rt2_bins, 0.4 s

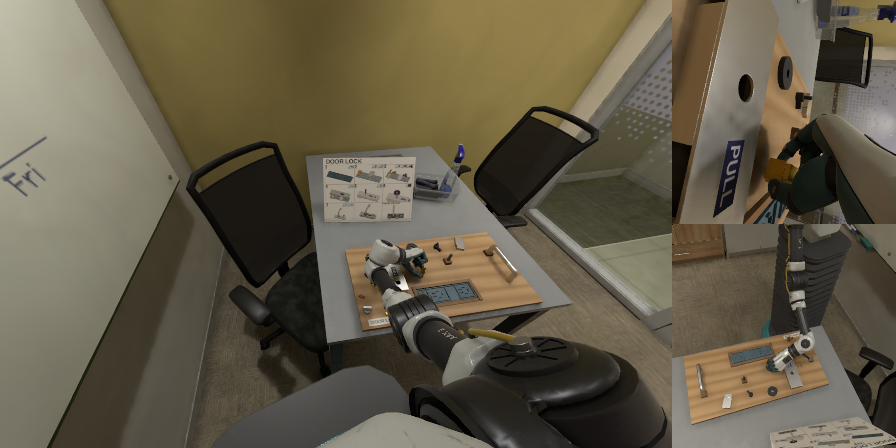R 390 -519 45, -61 -42 -67, 57 -82 -1, 10, tips 15 30 124, 17 65 126, 7 45 63, -10 42 56, -22 42 51. Base. Head -23 46. Camera 67 -36 803, 64 -27 -72, -38 -92 0

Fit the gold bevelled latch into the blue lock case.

0 117 131 146 151 96 103 255 128 128 128 128 128 128 128 128 128 128 128 128 128 128 128 128 128 128 128 128
